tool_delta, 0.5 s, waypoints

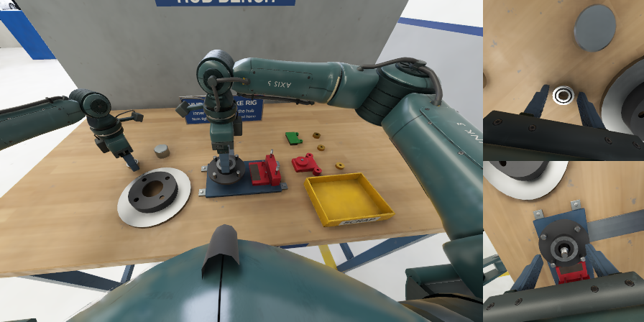R -44 306 314, 0 100 0, -9 0 100, 78. L -371 395 376, 0 100 0, 66 0 -75, 52. Base. Head -5 46. Camera 410, 0 72 69, 100 0 0

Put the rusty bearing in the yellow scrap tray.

R500501522500499500491 L500501499500500500500 B500500500
